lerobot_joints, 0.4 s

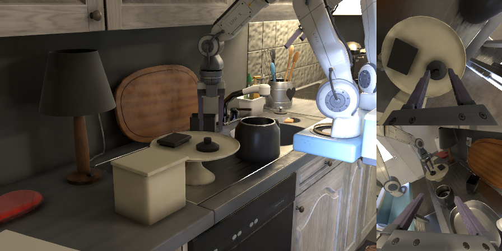R joints 37 10 103 48 101 82, 602 -210 396, 10 83 -54, 85 -36 -38, 80. L joints 20 16 118 0 46 110, 616 306 175, 0 -1 -100, -77 -64 0, 47. Torso joints 815. Camera -115 1287 521, 62 -74 -27, -77 -64 -1
{"right_j1.pos": 37.5, "right_j2.pos": 9.8, "right_j3.pos": 102.5, "right_j4.pos": 47.5, "right_j5.pos": 100.7, "right_j6.pos": 81.5, "right_grip.pos": 100, "left_j1.pos": 20.0, "left_j2.pos": 15.6, "left_j3.pos": 118.5, "left_j4.pos": 0.5, "left_j5.pos": 45.9, "left_j6.pos": 109.7, "left_grip.pos": 58, "t1.pos": 814.8}

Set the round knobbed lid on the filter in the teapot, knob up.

{"right_j1.pos": 37.5, "right_j2.pos": 9.8, "right_j3.pos": 102.5, "right_j4.pos": 47.5, "right_j5.pos": 100.7, "right_j6.pos": 81.6, "right_grip.pos": 100, "left_j1.pos": 22.9, "left_j2.pos": 16.9, "left_j3.pos": 117.2, "left_j4.pos": 0.1, "left_j5.pos": 45.8, "left_j6.pos": 107.0, "left_grip.pos": 58, "t1.pos": 814.8}
